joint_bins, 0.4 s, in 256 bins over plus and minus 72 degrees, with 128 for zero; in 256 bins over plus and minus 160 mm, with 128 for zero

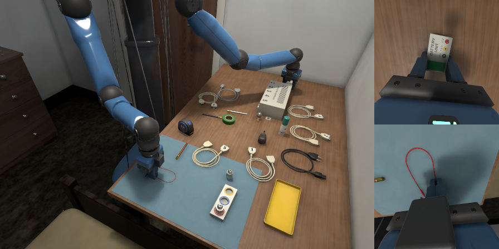R joints -29 25 80 0 -105 -27, 521 29 12, 0 0 -100, 83 -56 0, 4. L joints 97 38 57 -12 -79 -143, -47 837 14, -24 25 -94, 73 69 0, 44. Torso joints 616. Base. Camera 1064 88 692, -77 9 -64, 12 99 0

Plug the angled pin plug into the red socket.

128 128 128 128 128 128 0 125 131 140 131 114 125 91 128 128 128 128
